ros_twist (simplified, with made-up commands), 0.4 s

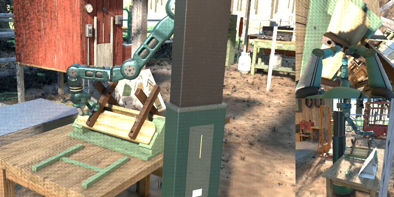R 364 307 142, 36 -61 -71, 35 -62 71, 27, tips 0 -21 153, 18 10 152, -21 12 153. Base. Camera -1286 780 641, 88 -42 -25, -42 -91 4

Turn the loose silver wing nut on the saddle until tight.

twist: {linear: {x: 0.008, y: 0.003, z: 0.003}, angular: {x: 0.31, y: -0.53, z: -0.61}}
gripper: {position: 0.012}
thumb: {thumb_x: 0.000, thumb_y: 0.000, thumb_z: 0.000}
index: {index_x: 0.000, index_y: 0.000, index_z: 0.000}
middle: {middle_x: 0.005, middle_y: -0.001, middle_z: -0.002}
cmd_vel: {linear: {x: 0.000, y: 0.000}, angular: {z: 0.000}}
